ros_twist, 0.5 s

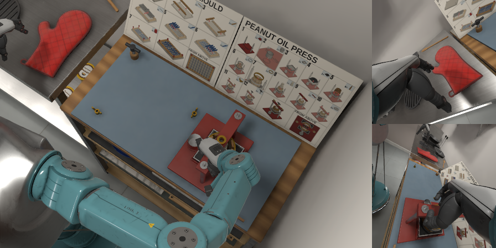R 293 -473 234, -6 8 -100, 64 77 3, 19, tips 17 23 107, 17 71 108, 7 44 74. L 415 281 192, 0 0 -100, -100 0 0, 96, tips 15 12 123, 21 -106 124, 4 -106 125. Base. Camera -57 -578 1387, 34 16 -92, 42 -91 -1

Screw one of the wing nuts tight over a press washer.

right_twist: {linear: {x: 0.000, y: 0.000, z: 0.000}, angular: {x: 0.00, y: 0.00, z: 0.00}}
right_gripper: {position: 0.093}
right_thumb: {thumb_x: -0.002, thumb_y: -0.067, thumb_z: 0.033}
right_index: {index_x: 0.008, index_y: 0.066, index_z: 0.034}
right_middle: {middle_x: -0.001, middle_y: 0.110, middle_z: 0.103}
left_twist: {linear: {x: 0.000, y: 0.000, z: 0.000}, angular: {x: 0.00, y: 0.00, z: 0.00}}
left_gripper: {position: 0.096}
left_thumb: {thumb_x: 0.000, thumb_y: 0.000, thumb_z: 0.000}
left_index: {index_x: 0.000, index_y: 0.000, index_z: 0.000}
left_middle: {middle_x: 0.000, middle_y: 0.000, middle_z: 0.000}
cmd_vel: {linear: {x: 0.000, y: 0.000}, angular: {z: 0.000}}
